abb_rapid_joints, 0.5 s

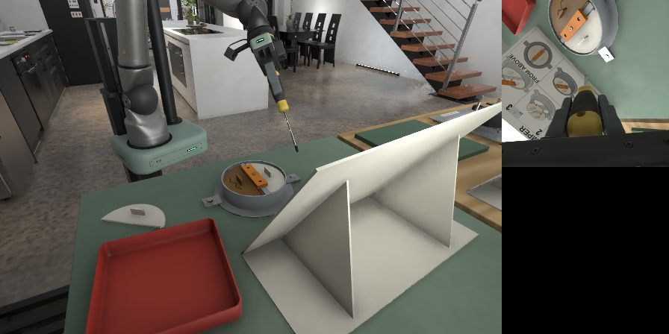R joints -8 6 20 109 -47 44 18, 554 141 206, 64 -21 -74, -41 72 -56, 33. Torso joints 417. Base. Camera 981 -338 388, -63 57 -52, 68 74 -1
MoveAbsJ [-8.2,5.6,19.9,108.5,-46.9,44.3,17.8], vmax, fine, tool0;
g_MoveTo 32.9;
Set_torso [416.9];
Set_base [0.0,0.0,0.0];

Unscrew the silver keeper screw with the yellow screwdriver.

MoveAbsJ [-3.6,6.7,14.9,97.9,-23.3,54.2,43.5], vmax, fine, tool0;
g_MoveTo 23.0;
